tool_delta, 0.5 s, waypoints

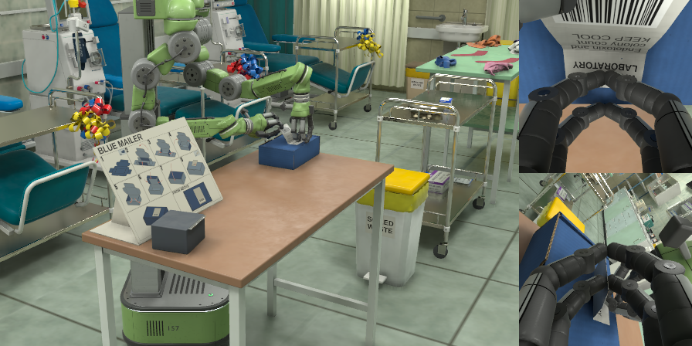R 71 658 2524, 75 15 65, 45 -83 -32, 0, tips 18 -5 146, 18 8 146, -18 6 147, -18 -7 147. L 168 704 2494, 5 100 -2, 49 0 87, 0, tips 19 4 145, 18 -6 146, -18 -6 146, -18 5 146. Base. Camera 794, 0 32 95, 100 0 0

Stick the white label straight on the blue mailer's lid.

R501501500500500499518t500488501i500509501m500510500r500489500 L502499511501501498501t500489496i500515494m500512494r500488494 B500500500
